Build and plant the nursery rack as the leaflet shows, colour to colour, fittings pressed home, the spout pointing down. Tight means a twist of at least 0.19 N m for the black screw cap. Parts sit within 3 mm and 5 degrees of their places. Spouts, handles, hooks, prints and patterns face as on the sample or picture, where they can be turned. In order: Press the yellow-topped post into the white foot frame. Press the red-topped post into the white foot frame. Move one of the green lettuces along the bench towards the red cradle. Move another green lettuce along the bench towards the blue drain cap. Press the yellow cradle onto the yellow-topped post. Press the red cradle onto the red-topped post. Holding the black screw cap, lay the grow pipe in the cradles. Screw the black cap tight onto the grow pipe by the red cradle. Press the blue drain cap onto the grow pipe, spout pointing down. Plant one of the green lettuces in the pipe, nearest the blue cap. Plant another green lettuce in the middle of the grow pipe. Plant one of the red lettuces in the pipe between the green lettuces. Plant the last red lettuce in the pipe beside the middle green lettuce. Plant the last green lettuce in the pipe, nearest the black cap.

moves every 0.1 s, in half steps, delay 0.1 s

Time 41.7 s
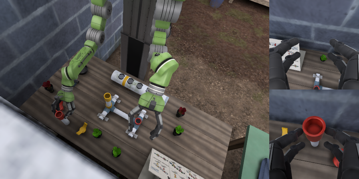C561 R415724331477568431405500532047t519469647i518531647m482531646r482470646e457679447 L522644288474562426406500534066t518541647i518459647m482459646r482541647e547654393

hold
Rt500504500i500497500m500497500r500503500
Rt500510500i500491500m500492500r500509500
Rt500512500i500488500m500488500r500512500
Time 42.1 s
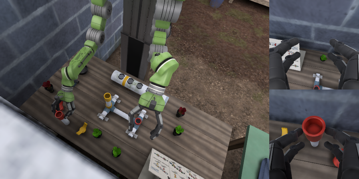C561 R415724331477568431405500532044t519470647i518530647m482530646r482470647e457679447 L522643288474562426406500534066t518541647i518459647m482459646r482541647e547654393

Rt500509500i500492500m500488500r500512500
Rt500499499i500500499m500488500r500511500
R501500502t500507498i500488497m500495498r500506498
Rt500514495i500479493m500490495r500511494
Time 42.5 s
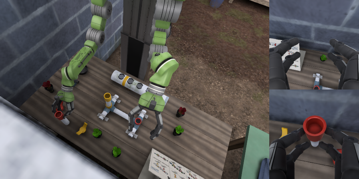C561 R415724331477568431405500532039t519474647i518529647m482517647r482484647e457679447 L522643288474562426406500534066t518541647i518459647m482459646r482541647e547654393

Rt500520493i500473490m500485491r500516491
Rm500487494
Rt500520494i500472491r500508497
hold
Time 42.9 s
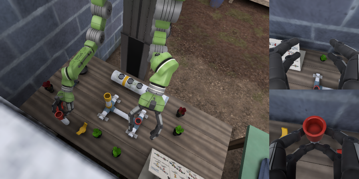C561 R415724331477568431405500532036t519476647i518528647m482507641r482495641e457679447 L522643288474562426406500534066t518541647i518459647m482459646r482541647e547654393

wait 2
R499486503
R501468502
R513442500500494500500
R531424499503486501500
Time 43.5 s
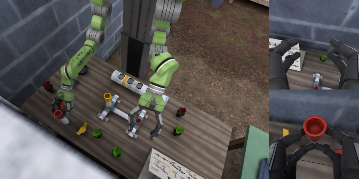C561 R415722331477568431405500532036t519477647i518528647m482507641r482495641e457679447 L522644288474562426406500534066t518541647i518459647m482459646r482541647e547654393

R558430498503476501500
R582446497503466501500
R595460494504460500500
R595462492504460498500
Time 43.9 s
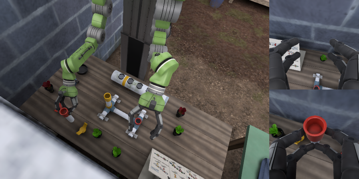C561 R429707330490570429401499513036t519477647i518528647m482507641r482495641e458677448 L522643288474562426406500534066t518541647i518459647m482459646r482541647e547654393

R595468492502458499500
R597472491502458499500
R597476491501458497500
R597482491501458497500
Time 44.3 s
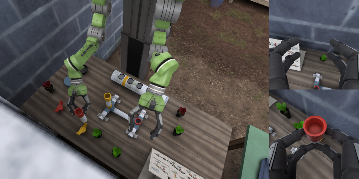C561 R446702328508571430401499488036t519477647i518528647m482507641r482495641e459674446 L522644288474562426406500534066t518541647i518459647m482459646r482541647e547654393

R598486488501458497500
R597488486501460497500
R597490486499460498500
R595492487499460498500
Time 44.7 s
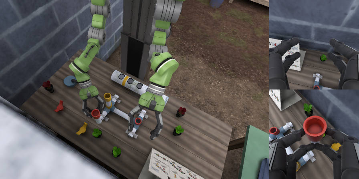C561 R470699325531571437410500456036t519477647i518528647m482507641r482495641e460672440 L522643288474562426406500533066t518541647i518459647m482459646r482541647e547654393

R595492487499458498500
R595492487499458498500
R595494487498460496500
R594494488498460496500
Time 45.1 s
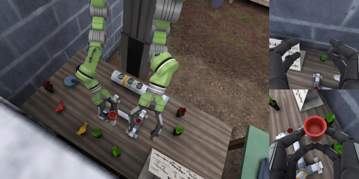C561 R491698322549571448427501432036t519477647i518528647m482507641r482495641e463669432 L522643288474562426406500533066t518541647i518459647m482459646r482541647e547654393

R590496490496462497500
R579494491496468497500
R558496494498476496500
R535496497499484498500
